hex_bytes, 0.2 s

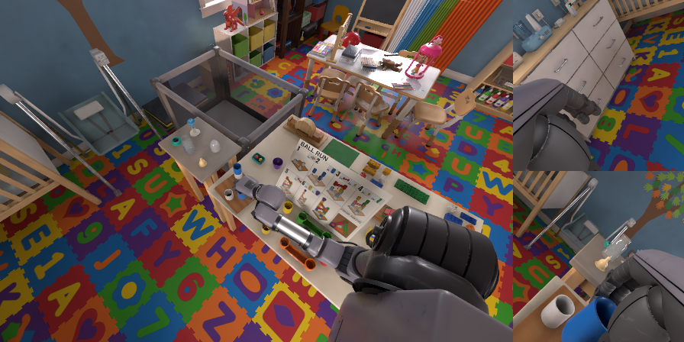R -64 784 385, -16 96 25, -78 -28 56, 36, tips 15 20 124, 23 71 125, 5 71 125, -12 43 55, -28 40 51. L -321 762 -290, -7 100 5, 98 6 17, 96, tips 15 12 123, 26 -105 124, 5 -106 125, -16 -106 122, -40 -102 103. Base. Head -56 58. Camera 924, 0 84 54, 100 0 0

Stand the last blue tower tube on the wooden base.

85FA0A89681083C765C78800800800800800800800800800800800800800800800800800800800800800000800800800800800800800800800800800800800800800800800800800800
